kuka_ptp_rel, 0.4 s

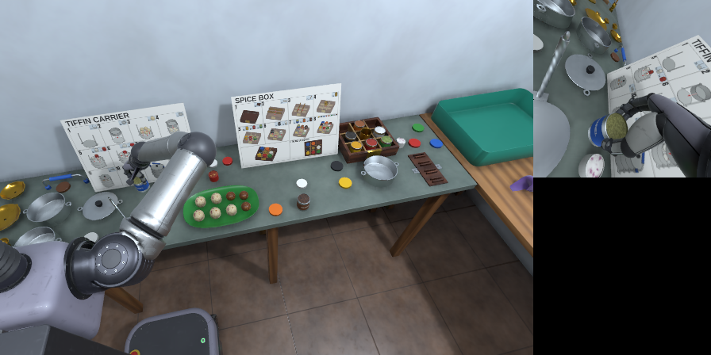R joints 111 42 48 104 -85 -23 7, 514 -62 108, 1 0 -100, 64 77 0, 40, tips 13 12 105, 20 64 105, 5 64 105, -8 34 48. Torso joints 755. Base. Camera -215 -411 916, 62 -11 -78, -20 -98 -2

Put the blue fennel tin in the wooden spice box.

PTP_REL {A1 2.16, A2 4.56, A3 0.87, A4 3.69, A5 -0.29, A6 -3.02, A7 -0.92}
GRIP(24.8)
SET_ring({ring_x 0.0, ring_y 1.0, ring_z -0.7})
